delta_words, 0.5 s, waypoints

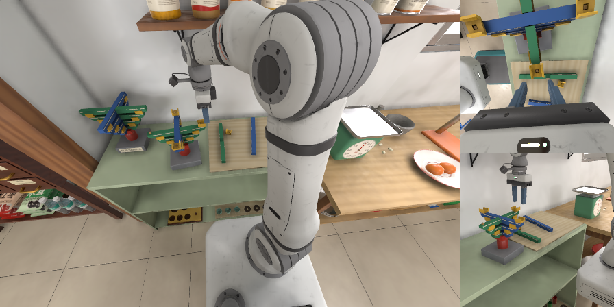R -96 383 495, -1 100 1, -17 -1 98, 42. Base. Camera 610, 0 78 62, 100 0 0

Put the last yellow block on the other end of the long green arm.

R right 67 down 62 away 62 cw 15 B500500500
